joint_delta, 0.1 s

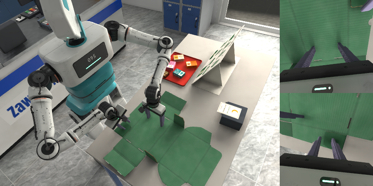R joints 60 37 -91 123 60 -69 86, 306 -35 808, 0 31 -95, 1 -95 -31, 40. L joints 74 27 -98 97 74 -77 -18, 429 97 795, 0 0 -100, -100 0 0, 90. Torso joints 385. Base. Camera 868 -392 1818, -48 45 -75, 77 63 -12

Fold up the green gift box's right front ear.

R507499503504507488504500 L494499495498492507506501 T499 B500500500
